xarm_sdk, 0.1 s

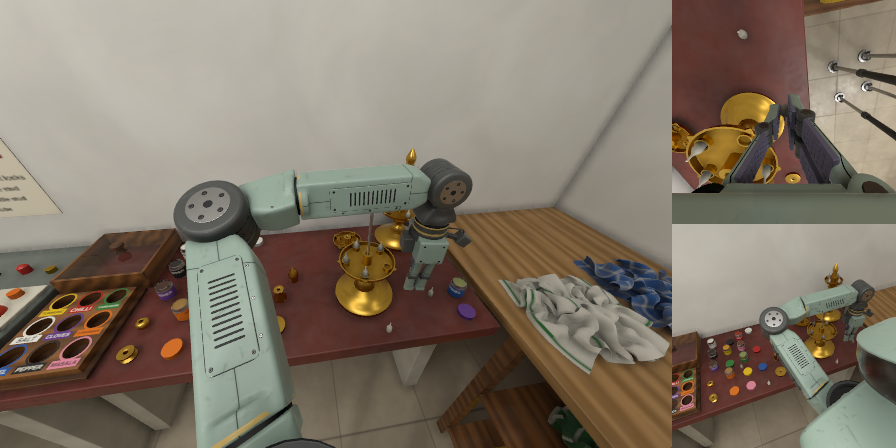R 500 -328 156, 0 0 -100, -92 38 0, 9. Base. Camera 238 -32 566, 76 -29 -58, -36 -93 0
arm.set_servo_cartesian([499.9, -327.8, 156.0, 179.9, -0.1, -112.6])
arm.set_gripper_position(62)
base.move(0.0, 0.0, 0.0)

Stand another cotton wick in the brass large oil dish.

arm.set_servo_cartesian([527.3, -331.9, 187.0, 179.9, -0.1, -104.6])
arm.set_gripper_position(0)
base.move(-0.1, 0.2, 0.0)
